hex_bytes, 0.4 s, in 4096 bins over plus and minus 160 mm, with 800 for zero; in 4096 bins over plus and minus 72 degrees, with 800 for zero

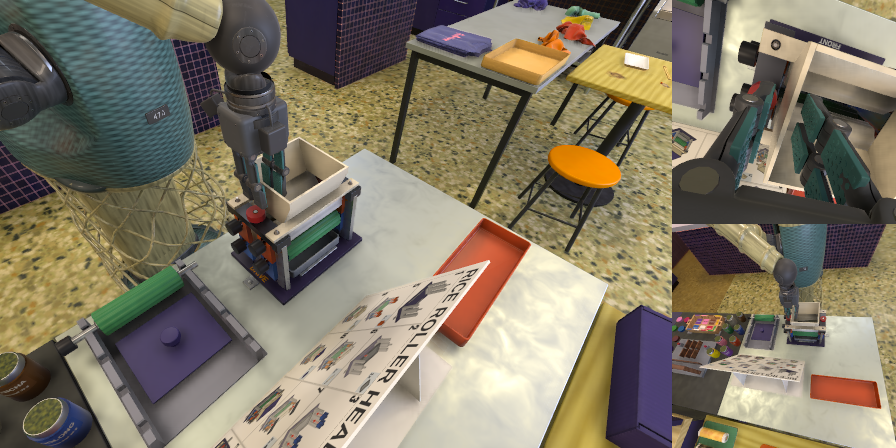R -100 365 417, 0 100 0, 68 0 73, 28. Base. Camera 1432, 4 73 68, 100 -5 0

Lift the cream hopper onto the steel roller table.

8037FA804800800800FEE800800800
